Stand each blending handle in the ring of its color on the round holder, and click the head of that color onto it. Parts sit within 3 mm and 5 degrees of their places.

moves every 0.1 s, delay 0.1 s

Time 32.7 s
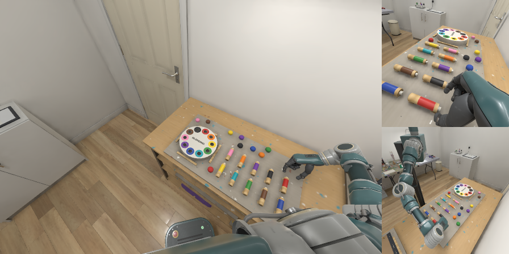C551 R624662306475590464418500557030t515516625i515577625m506544574r490540566l479539560e610598251

hold
hold
hold
R497499498
R497499497
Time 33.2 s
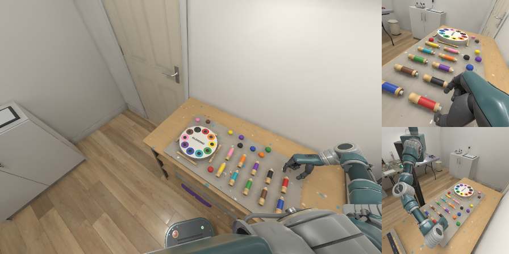C551 R624662306475590464418500557030t515516625i515577625m506544574r490540566l479539560e610598251

hold
hold
hold
R496508495t500506500i500494500
R494517491t500512500i500489500
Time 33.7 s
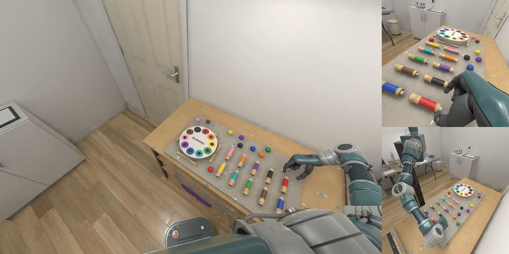C551 R624662306475590464418500557030t515516625i515577625m506544574r490540566l479539560e610598250

R492522489t500513500i500488500
R493520491t500512500i501488500
R494514493t500503499i500496499
R496507496t501507498i501492498m500500498r500500498l500500498
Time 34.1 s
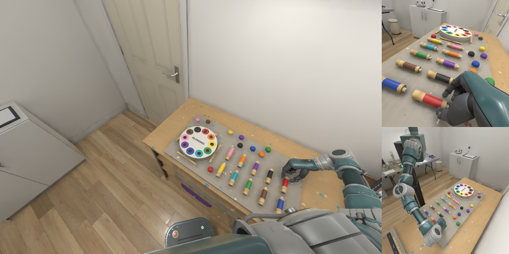C551 R622670302475590464418500557010t515529625i515564626m507544574r490540566l479539560e608601249

R498502497t501513496i502487496m500500497r500500497
Rt501515496i502486496m500500497r500500497l501500497
Rm500500497r500500497
R498498498m500500497r500500497l501501497
